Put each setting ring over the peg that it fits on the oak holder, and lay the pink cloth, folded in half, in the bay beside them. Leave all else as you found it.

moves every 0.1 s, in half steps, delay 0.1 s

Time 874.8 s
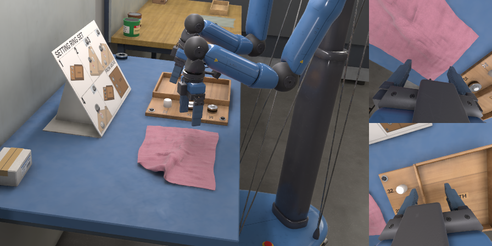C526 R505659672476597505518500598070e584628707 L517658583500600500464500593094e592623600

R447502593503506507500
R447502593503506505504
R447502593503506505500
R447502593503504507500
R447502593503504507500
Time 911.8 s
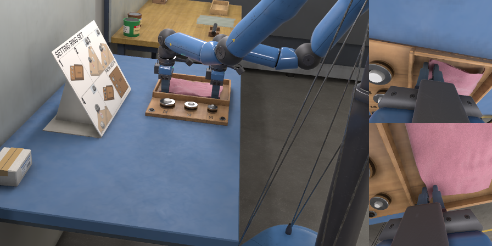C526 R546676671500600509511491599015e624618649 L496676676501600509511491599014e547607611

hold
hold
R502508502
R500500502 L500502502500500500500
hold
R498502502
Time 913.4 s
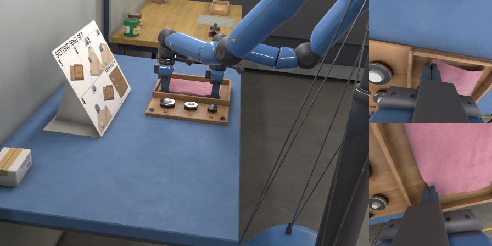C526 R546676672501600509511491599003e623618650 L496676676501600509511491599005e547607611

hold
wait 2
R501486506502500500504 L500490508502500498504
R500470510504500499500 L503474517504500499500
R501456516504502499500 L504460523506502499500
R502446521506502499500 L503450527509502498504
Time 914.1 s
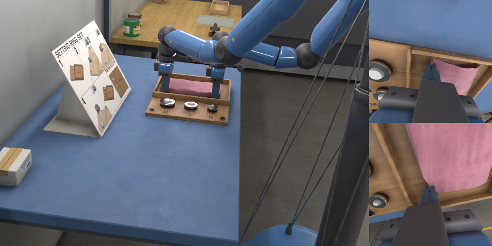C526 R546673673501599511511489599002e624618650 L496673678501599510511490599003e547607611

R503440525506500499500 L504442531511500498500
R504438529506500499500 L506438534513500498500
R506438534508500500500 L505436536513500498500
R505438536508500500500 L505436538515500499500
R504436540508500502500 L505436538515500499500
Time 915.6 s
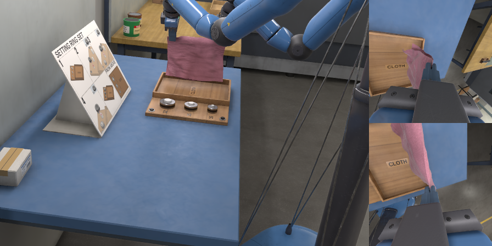C526 R551630709493594533514468594003e618613661 L500630714506588547510453588003e543595624

R507502565500502488500 L507502558515500499500
R508504563500502490500 L505502556515500499500
R509506559502500492500 L508504553515500499500
R505504546503500496500 L506504540511500498500
R504500531 L505502527508500500500
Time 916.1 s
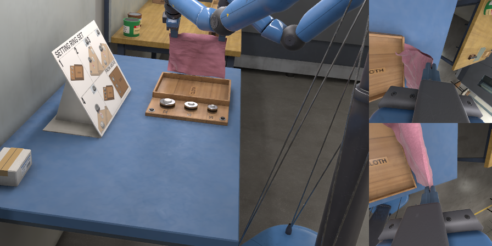C526 R553630725503595532512468594003e614607670 L502630729508582557510442581003e542587630

R503500515 L502498513
R502498502502500500500
R500498498
hold
hold
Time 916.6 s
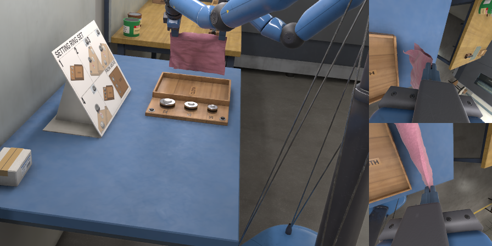C526 R553631731504594534512466593003e613606672 L503631735508579561510438578003e542585632

hold
hold
hold
hold
hold
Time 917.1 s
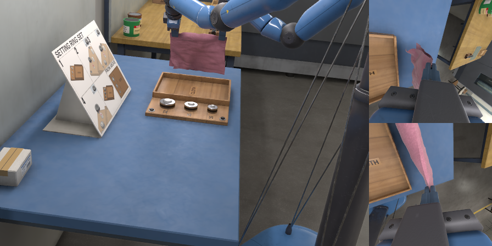C526 R553631731504594534512466593003e614606672 L503631735508579561510439578003e542585632

hold
hold
hold
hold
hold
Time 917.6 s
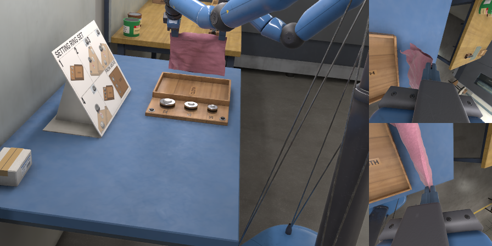C526 R553631731504594534512466593003e614606672 L503631735508579561510439578003e542585632

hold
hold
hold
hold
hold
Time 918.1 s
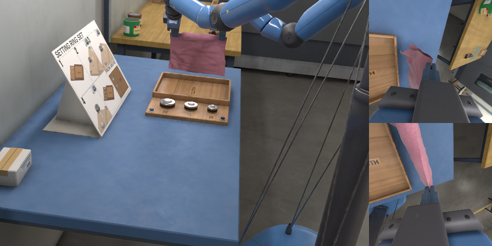C526 R553631731504594534512466593003e614606672 L503631735508579561510439578003e542585632

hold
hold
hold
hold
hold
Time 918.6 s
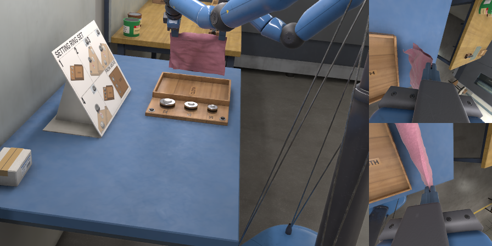C526 R553631731504594534512466593003e614606672 L503631735508579561510439578003e542585632

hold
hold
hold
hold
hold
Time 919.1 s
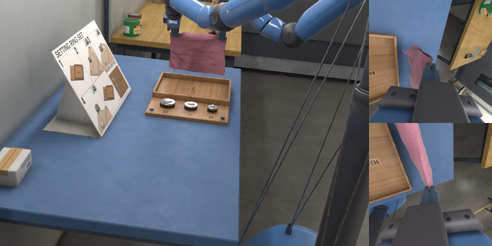C526 R553631731504594534512466593003e614606672 L503631735508579561510439578003e542585632

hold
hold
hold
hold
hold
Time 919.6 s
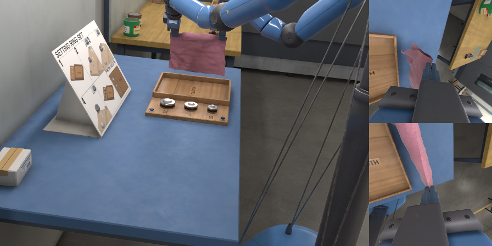C526 R553631731504594534512466593003e614606672 L503631735508579561510439578003e542585632

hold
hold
R500514498 L502514502502500500500
R501530496 L502528502
R501536494 L502536500502500498500
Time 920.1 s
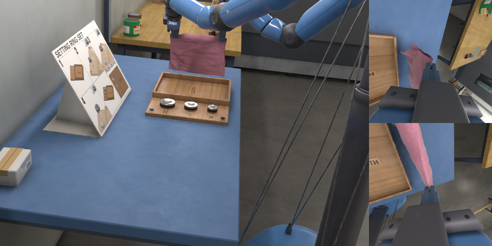C526 R553633731504594534512466593003e614607672 L503633735508579561510438578003e542585632

R500536492 L501536496
R498530477 L498530481496500501500
R496524460 L495522464491500502500
R495518452502500498500 L495518454489500502500
R496516450 L496516450487500502500
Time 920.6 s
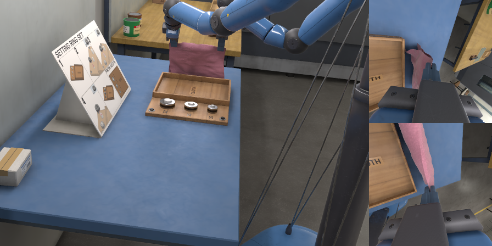C526 R553642725504594534512466593003e617610668 L502642730507581559510441580003e543588630

R494516448 L495516452487500502500
R494516448 L495516452487500502500
R494516446498500500500 L494516448487500502500
R493514444 L494514446490500500500
R493516442 L494516446492500500500
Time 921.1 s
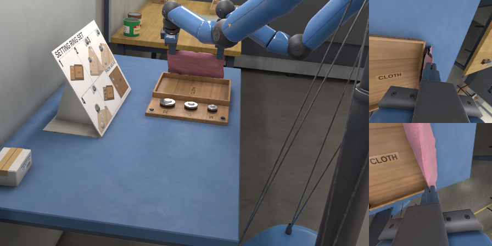C526 R551646711505594534511466593003e619614661 L501646717506587550511450586003e544596623

R493518444502500500500 L494518446491500502500
R493522445 L493522445492500500500
R494526446502500500500 L494526448494500501500
R494528448504500501500 L496530450
R494530450504500499500 L494532450498500500500
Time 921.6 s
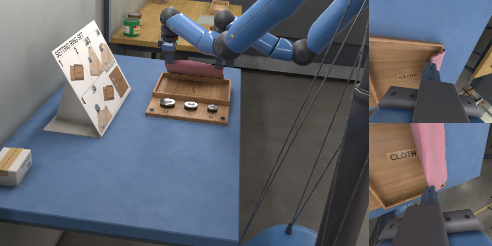C526 R549652696505593535512464593003e621616653 L499652702505590543511456589003e546604615

R494532450504500499500 L493532452
R495534452504500499500 L495534452
R495536454506500499500 L495538452
R494536456 L494536456
R496536458504498501500 L496534460
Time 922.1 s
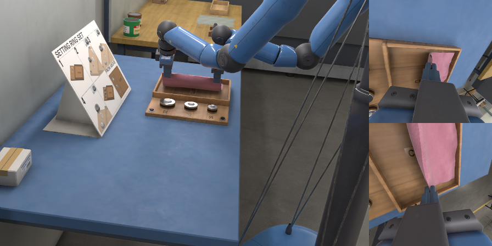C526 R547662681506591540511459591003e622618647 L497662687505590543511457590003e549611605

R497534463 L497532463498500500500
R496530467 L497532465
R496528467 L496528469
R496524471500500500500 L495526473
R496520477 L496520477
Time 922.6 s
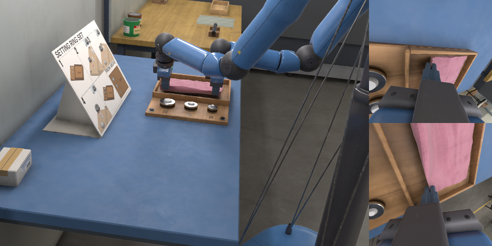C526 R546671671505591542511458590003e623618643 L496671677506591542511458590003e551615599

R498510487 L501510486
L501502496
L500500500
hold
R500500500500500500520 L500500500500500500519
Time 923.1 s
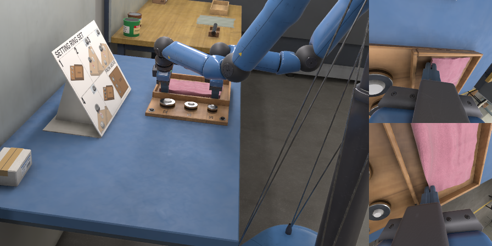C526 R546673669505591542511458590003e623618642 L496673675506591542511458590003e552616597

hold
hold
hold
hold
hold
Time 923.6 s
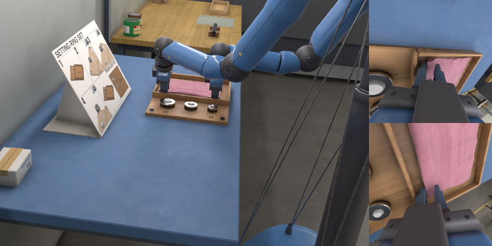C526 R546673669505591542511458590023e623618642 L496673675506591542511458590022e552616597

R500496498 L500496498
R500482492 L500480492
R499462484500500500514 L499462484500500500515
R498444481 L498444481
R499432484502500500540 L497432483500500500540
R500420490502500500540 L500420490500500500540
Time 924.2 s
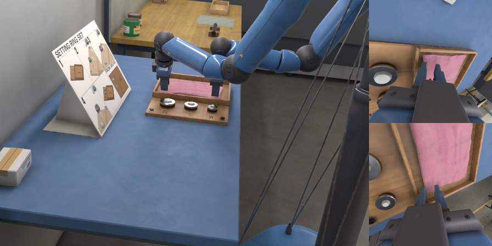C526 R545665666505591542511458590023e622618641 L495665672506590542511457590022e552617595

R499414496502500502540 L501416496500500500540
R500426500500500508540 L500426500500500500540
R502444500502498511533 L500444502500500500540
R502470500 L502470500500500500540
L502490500500500500540
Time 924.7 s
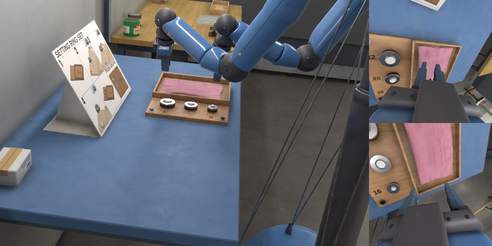C526 R545645664499590543512457590078e621618640 L495645671505590542511457590022e550616596

L500498500500500500540
L498500500500500500540
L500500500500500500533
hold
hold
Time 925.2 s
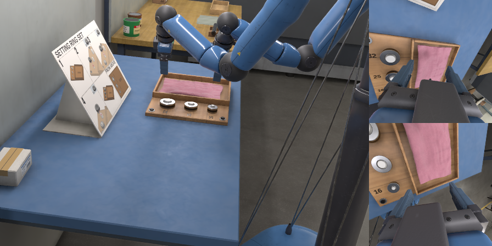C526 R545644664499590543512457589094e621618640 L495644671505590542511457590090e550616597

L500500500
hold
hold
hold
hold
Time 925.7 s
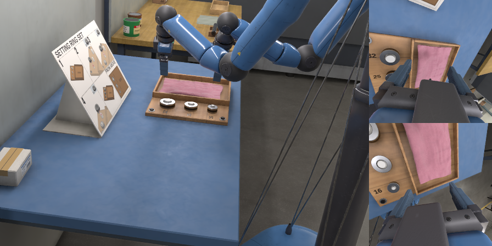C526 R545644664499590543512457589094e621618640 L495644671505590542511457590094e550616597

hold
hold
hold
hold
hold
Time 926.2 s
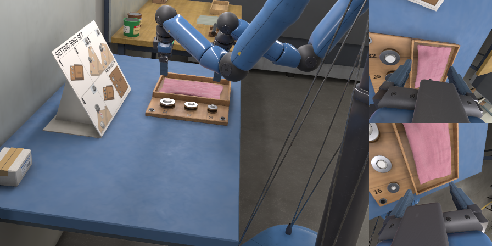C526 R545644664499590543512457589094e621618640 L495644671505590542511457590094e550616597

done
